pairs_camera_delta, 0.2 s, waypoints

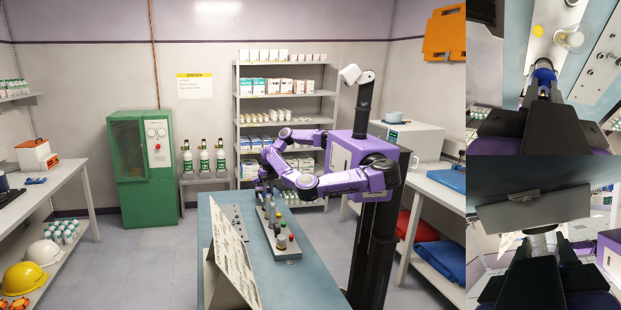R 188 254 1481, 12 45 -88, 99 -5 11, 51. L 187 188 1462, 1 95 32, -98 7 -18, 23. Base. Camera 792, -1 -95 -32

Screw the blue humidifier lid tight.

R: position x=+0 y=+4 z=+1 rotation rx=+0.6 ry=-0.2 rz=+0.0 grip=-10 | L: position x=+0 y=+0 z=+0 rotation rx=+0.0 ry=-0.4 rz=-0.1 grip=-23 | base forward=+0 left=+0 turn_left=+0.0
